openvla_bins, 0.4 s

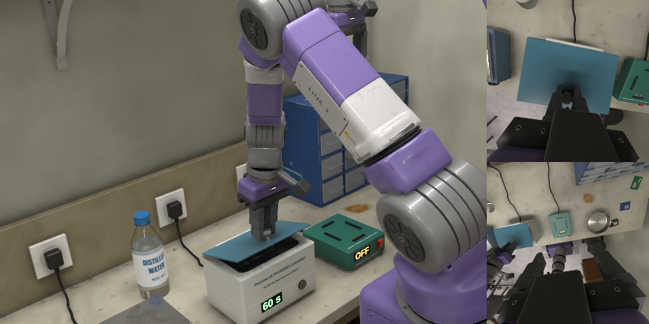R 224 -210 1195, 9 93 37, 78 -30 55, 94. L 40 136 1086, 0 88 47, 78 -30 55, 22. Camera 709, -9 -92 -37

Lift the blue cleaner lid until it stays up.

128 128 128 128 128 128 255 103 88 141 122 130 124 44
